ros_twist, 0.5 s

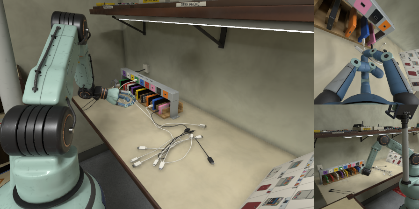R 420 342 96, 86 -38 -35, -32 -92 23, 12, tips 0 29 102, 6 -3 142, -5 -3 141. Base. Camera -15 -441 536, 54 70 -46, 80 -60 1

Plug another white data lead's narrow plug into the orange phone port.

twist: {linear: {x: 0.044, y: 0.060, z: -0.064}, angular: {x: -0.15, y: -0.62, z: -0.66}}
gripper: {position: 0.015}
thumb: {thumb_x: 0.000, thumb_y: 0.000, thumb_z: 0.000}
index: {index_x: 0.000, index_y: 0.000, index_z: 0.000}
middle: {middle_x: 0.000, middle_y: 0.000, middle_z: 0.000}
cmd_vel: {linear: {x: 0.000, y: 0.000}, angular: {z: 0.000}}
